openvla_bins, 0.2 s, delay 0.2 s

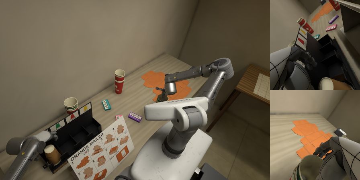R 224 61 1333, -20 69 70, 33 -62 71, 81, tips 11 3 134, 25 99 136, 7 101 135, -11 98 131. L -505 321 949, -23 63 74, -43 62 -66, 77, tips 11 -4 134, 25 -98 136, 7 -98 136, -11 -44 71. Base. Camera 1164, 12 -72 -69

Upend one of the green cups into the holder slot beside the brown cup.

129 122 122 128 128 128 158 128 129 128 128 127 128 128 127 128 128 128 128 128 128 128 128 128 128 190 128 128 128 128 128 128 128 128 128 128 128 128 128 128 128
